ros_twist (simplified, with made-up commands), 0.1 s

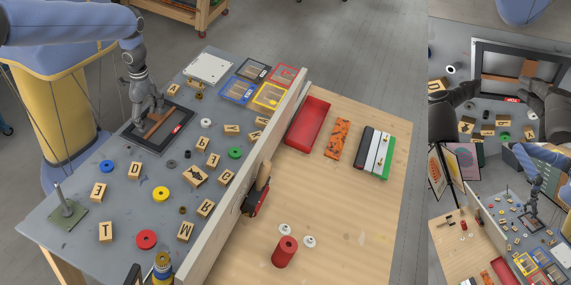R 558 -87 76, 14 5 -99, -22 97 2, 75, tips 0 -50 176, 15 48 178, -15 48 178. Base. Camera 1172 -743 938, -32 60 -73, 82 56 11

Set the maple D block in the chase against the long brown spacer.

twist: {linear: {x: 0.100, y: -0.200, z: 0.011}, angular: {x: -0.12, y: -0.16, z: 0.33}}
gripper: {position: 0.076}
thumb: {thumb_x: 0.000, thumb_y: 0.000, thumb_z: 0.000}
index: {index_x: 0.000, index_y: 0.000, index_z: 0.000}
middle: {middle_x: 0.000, middle_y: 0.000, middle_z: 0.000}
cmd_vel: {linear: {x: 0.000, y: 0.000}, angular: {z: 0.00}}
